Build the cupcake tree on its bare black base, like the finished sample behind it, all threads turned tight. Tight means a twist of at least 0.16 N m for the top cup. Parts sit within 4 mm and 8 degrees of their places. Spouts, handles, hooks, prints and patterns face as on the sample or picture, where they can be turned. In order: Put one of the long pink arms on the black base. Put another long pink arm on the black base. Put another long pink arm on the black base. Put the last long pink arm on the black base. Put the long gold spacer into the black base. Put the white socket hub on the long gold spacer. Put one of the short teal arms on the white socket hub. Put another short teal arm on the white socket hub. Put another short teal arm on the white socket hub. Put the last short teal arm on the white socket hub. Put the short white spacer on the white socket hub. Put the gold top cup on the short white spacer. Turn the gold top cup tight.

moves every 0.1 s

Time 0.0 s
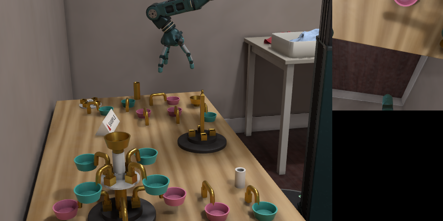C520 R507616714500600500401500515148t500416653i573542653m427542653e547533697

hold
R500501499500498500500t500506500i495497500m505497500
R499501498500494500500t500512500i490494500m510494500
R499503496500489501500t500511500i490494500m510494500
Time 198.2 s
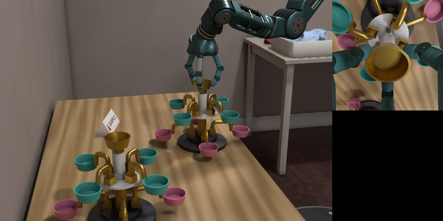C520 R529598584500600499562499421048t500468652i528516652m471517652e599556602

R499498499500558499500
R499498500500553499500t500506498i493496498m509495497
R499498500500534500500t500502499i497499499m503498499
R499498500500509500500t500499500i501500500m499500500
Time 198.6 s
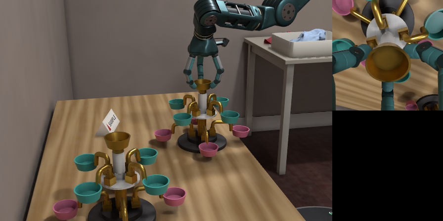C520 R529598584500600499507499400049t500467652i528516652m471517652e590545597

R499499500499479500500t500499500m499501500
R500499500499456500500t500499500i501501500m498501500
R501500500500445501500t500498500i501501500m497502500
R500500500501443501500t500495500i503502500m496503500
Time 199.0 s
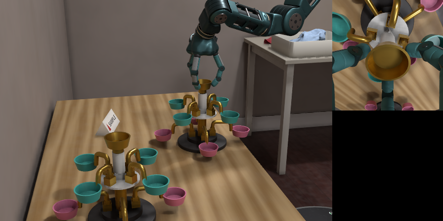C520 R529598584500600498562499422055t500464652i531518652m469518652e596552600

R500501500500442501500i504502500m496502500
R500501501500442501500
R501500502500442501500
R501500501500446501500t500502500i498499500m502499500
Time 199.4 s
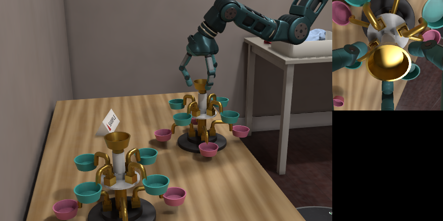C520 R529598584500600499599500483063t500461652i535520652m466520652e604561608

R500500501500466501500t500508500i492496500m507496500
R499500501500491500500t500511500i490494500m510494500
R500500500500521499500t500502499i496498499m504498499
R500500499500544499500t500503498i493496497m508496497
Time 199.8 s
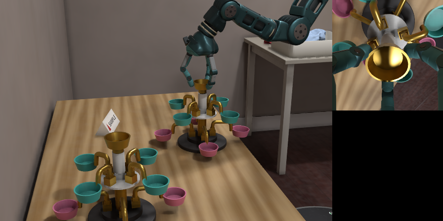C520 R529598584500600499600500501051t500467652i529517653m470517653e604562609

R500500499500555499500t500507497i489494495m512493495
R500499499500558500500
R499499499500558500500
R499499499501558499500m510494497
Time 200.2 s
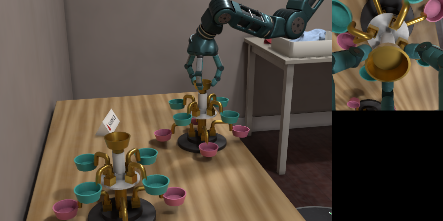C520 R529598584500600498563498422049t500468651i529517652m472516652e599556602

R499499499501558499500
R499498500501555499500t500505499i492495498m507496498
R499498500501535500500t500502499i497498499m502499499
R499499500500510500500t500499500i501500500m499500500
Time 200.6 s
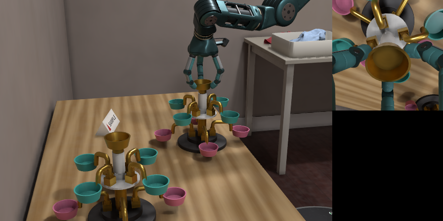C520 R529598584500600499507499400050t500467651i530517652m472516652e589544597

R500499500500480500500m499501500
R500499500500457500500t500498500i501501500m498501500
R501499500500445500500t500498500i501501500m497502500
R501500500500443500500t500497500i503502500m497502500
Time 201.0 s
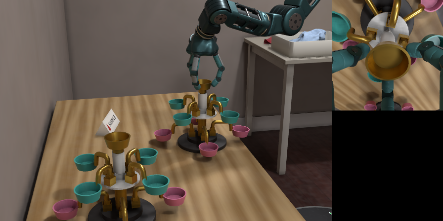C520 R529598584500600498562498422055t500464652i532518652m469518652e596552600

R501500501500443501500
R500500501500442501500m498501500
R500500501500442501500t500498500m498501500
R500501501500447501500t500501501i498499500m501499501
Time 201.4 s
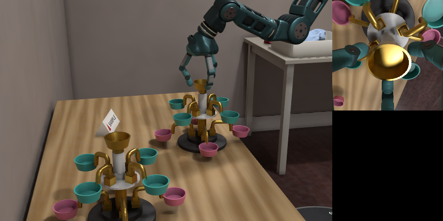C520 R529598584501600499599499483060t500462652i534520652m467519652e603561607

R500500502500466501500t500507501i493496500m507496501
R500500501500491501500t500502500i499499500m501499500
R500500500500521500500t500504499i494496499m506497499
R500501500500544499500t500506498i491495497m510494496
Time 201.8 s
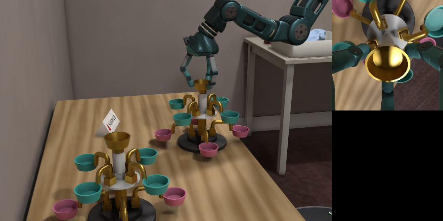C520 R529598584500600499600500492052t500466652i529517652m470518652e605562609

R500500499500555499500t500509498i487493496m513492496
R500499499500557499500
R499499499500558500500t500507498
R499499499500558500500
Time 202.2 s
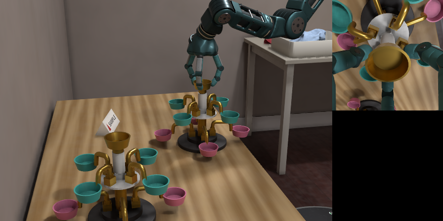C520 R529598584500600498562499422049t500468652i528516652m471517652e599556602

R499499499500558499500
R499499499500554499500
R499499500501535499500
hold
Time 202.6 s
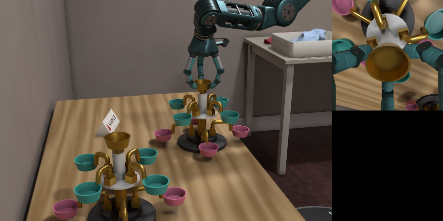C520 R529598584500600499505499400049t500468652i529516652m471516652e590545597

hold
hold
Rt500503499i494497498m506497498
R499499500499496500500t500501500i499500500m501500500
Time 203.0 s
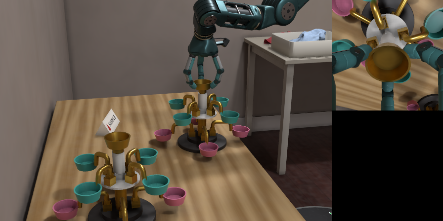C520 R529598584500600499506499400049t500468652i529517652m471517652e589544597

R499499499499477500500t500499500i501500500m499500500
R500499499500457500500t500498500i501501500m498501500
R501500500500445501500t500498500i501500500m498501500
R501500500500442501500t500498500i501501500m497502500
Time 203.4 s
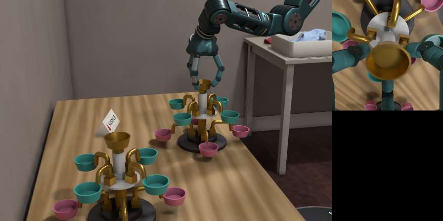C520 R529598584500600498563498422055t500465652i532518652m470518652e596552600

R501500501501443501500t500496500i504502500m496502500
R500500501501443501500t500496500i504502500m496502500
R500501501500443501500t500497500i503501500
R500501501500446501500t500503500i497498500m502499500
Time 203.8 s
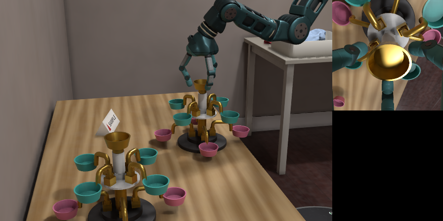C520 R529598584500600499600500493063t500461652i535520652m466520652e604561607

R500500501500466501500t500509500i491495500m508495500
R500500501500491500500t500511500i490494500m510494500
R500500500500521499500t500502499i496498499m504498499
R500501500500544499500t500504498i493496497m508496497
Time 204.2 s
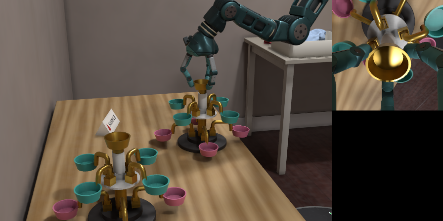C520 R529598584501600499600499492051t500467652i529517653m470517653e604562609

R500500499500555499500t500508497i489494496m513493495
R500499499500558500500m512493496
R499499499500558500500
R499499499500558500500m510494496
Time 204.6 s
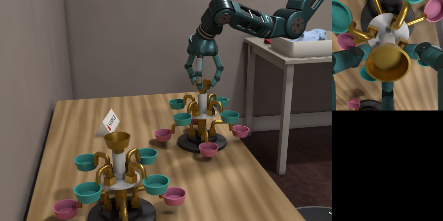C520 R529599584500600498570499429049t500468652i528516652m471517652e599556602

R499499499500558499500m510494496
R499499499501554499500t500506498i493496497m508495497
R499498500501535499500t500502499i498499499m503498499
R499498500500510500500t500499500i501500500m499500500
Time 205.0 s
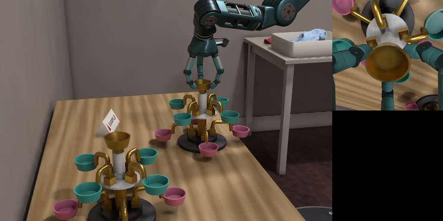C520 R529599584500600499506499400050t500467652i529517652m471517652e589544597

R499499500499480500500t500499500i501500500m499501500
R500499500500456500500t500499500i501501500m498501500
R501499500501445500500t500498500i501501500m497502500
R501499501501443501500t500496500i503502500m496503500
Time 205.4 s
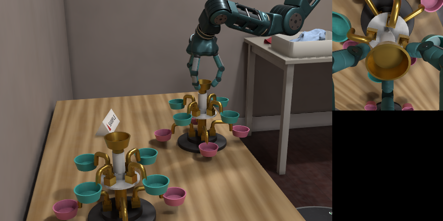C520 R529598584500600499554499416054t500465652i531518652m470518652e596552600

R500500501500442501500t500495500i504502500
R500501501500442500500m497502500
R500501501500442500500
R500500501500447501500t500502500i497498500m502499500
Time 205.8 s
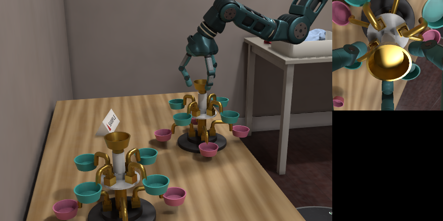C520 R529598584501600499600499493063t500460652i535520652m466520652e603561607

R500500501500466501500t500508500i492495500m507496500
R500500500500491501500t500511500i490494500m510494500
R501501500500521500500t500501500i498499499m501499500
R501500500499544499500t500501499i495497498m505497498
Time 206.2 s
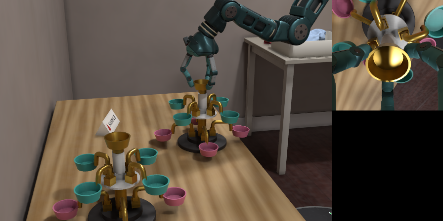C520 R529598584500600499600500492052t500466652i530517653m470517652e605562609

R500500499500555499500t500505498i490494496m509495497
R499499499500557499500t500508497i488493496m511494496
R499499500500558500500i490494497
R499499500500558500500
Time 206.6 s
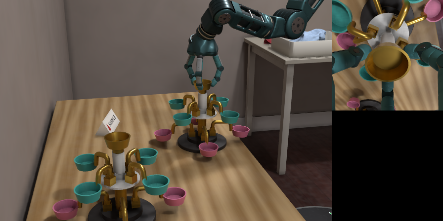C520 R529599584500600498562498422049t500467651i528516652m472516651e599556602

R499499500501558499500t500507498m508495497
R499499500501554499500t500505499i492495498m506496498
R499498500501535499500t500502499i497498499m502499499
R499499500500510499500t500499500i501500500m499500500
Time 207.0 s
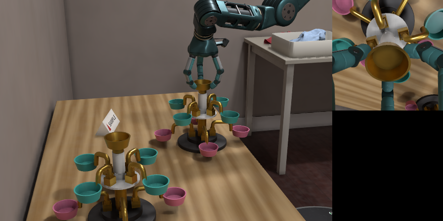C520 R529599584500600499506499400050t500466652i529517652m472516651e589544597

R500499500499480500500t500499500m499501500
R500499500499456500500t500498500i501501500m498501500
R501500501500445500500t500498500i501501500m497502500
R501500501501443501500t500497500i502501499m496502500
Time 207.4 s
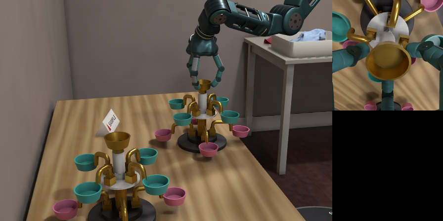C520 R529598584501600498562498422055t500464652i532518652m470518651e596552600

R501500501501443501500
R500500500500442501500t500499500i502501500
R500500501500442501500t500499500m498501500
R500500501500447501500t500501501i499499501m501500501
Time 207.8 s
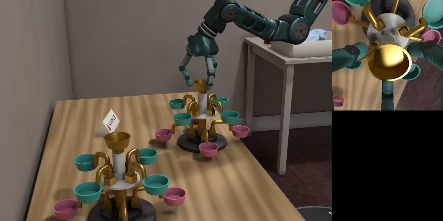C520 R529598584500600499600500493060t500462652i533519652m467519651e604561608

R500500501500466501500t500507501i493496500m506497501
R500500501500491500500t500510501i491495500m509495501
R501501500500521499500t500503499i496498499m504498499
R500500500500544499500t500503498i494496497m507496497
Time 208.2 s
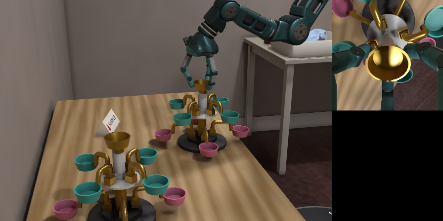C520 R529598584501600499600499492051t500467653i529517653m470517653e604562609

R500500499500555500500t500507496i489494495m512493495
R499499499500558500500i489494496m511494496
R499499499500558500500
R499498499500557499500
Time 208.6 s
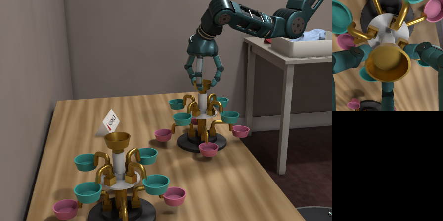C520 R529599584500600498562499422049t500468651i528516652m471517652e599556602

R499498499500558499500
R499498499500554499500
R499498500501535500500
R499498500501514500500
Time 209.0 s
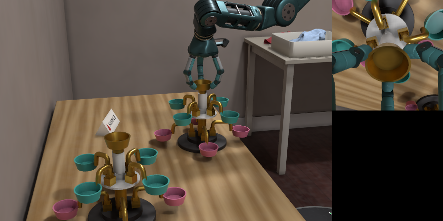C520 R529599584500600499505499400049t500468651i528516652m471517652e590545597

hold
hold
Rt500504499i492495498m507496498
R499498499499499500500t500501499i497498499m502499499
Rt500499500i501500500m499500500
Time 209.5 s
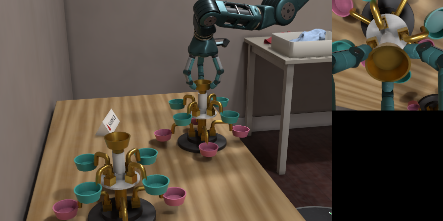C520 R529599584500600499505499400049t500468651i529517652m471517652e589544597

R499498500500495500500t500499500m499501500
R499499499500477500500t500499500i501501500m498501500
R500500499500457500500t500498500i501501500m498501500
R501500500500445500500t500497500i502501500m497502500
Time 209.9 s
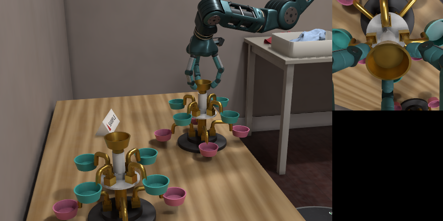C520 R529598584500600499526499403054t500465652i531518652m469518652e593549599

R501500501500442501500t500497500i502501499
R501500502500442501500t500498500
R501501501500443501500i501501500m499501500
R500501501500443501500t500499500m499501500
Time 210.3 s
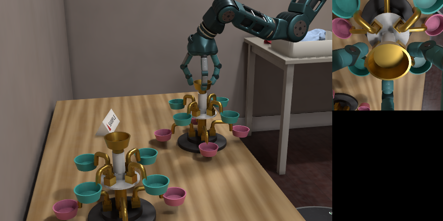C520 R529598584500600498593499463060t500462652i533519652m467519652e602559606

R500500501500447501500t500501501i499499501m502499501
R500500501500466501500t500507501i494496501m507496501
R500500500500491500500t500510500i490494500m509495500
R500501500500520499500t500504499i494497498m505497498
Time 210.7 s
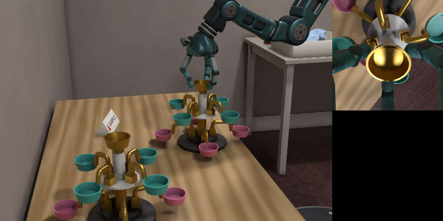C520 R529598584500600499599500511051t500467653i530517653m471517653e605562610

R500500500500543499500t500507497i489493495m511494495
R500500500500555500500t500513495i482490492m518490492
R499499499500558500500i482489493m518489493
R499498499500558500500
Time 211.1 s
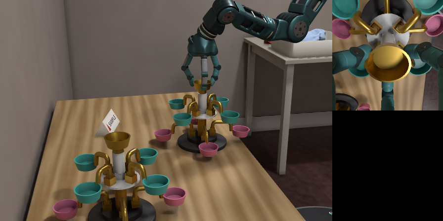C520 R529599584500600498583499445048t500468651i529516652m472516651e601558604

R499498499500558499500t500513496
R499498499500558499500
R499498500501554499500
R500498500501536499500
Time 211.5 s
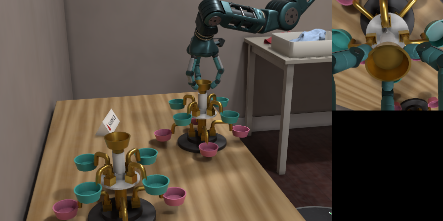C520 R529599584500600499518499402047t500468652i529517652m474515651e591546598

Ri482489493m515491494
R501497501
hold
Rt500511497i486491495m510494496
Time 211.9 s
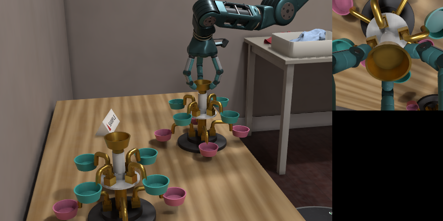C520 R529599584500600499506499400048t500467652i529517652m474515652e589544597

Rt500504499i495497499m504498499
R501497500t500499500i501500500m499500500
Rt500499500i501501500
Rt500498500i501501500m499501500
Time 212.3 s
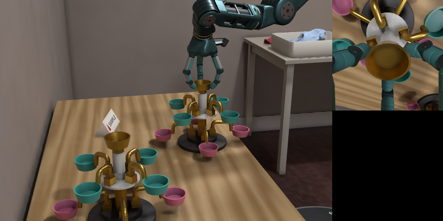C520 R529598584500600499505499400053t500465653i531518653m472516652e589543597

Ri502501499m499501499
Rt500495500i504503500m494503500
Rt500489500i509505500m488507500
Rt500491500
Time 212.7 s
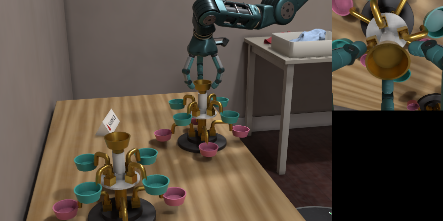C520 R529598584500600499505499400068t500457653i537521653m464521652e589543597

Rm493504500
hold
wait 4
R500499500
R500497500500498500500
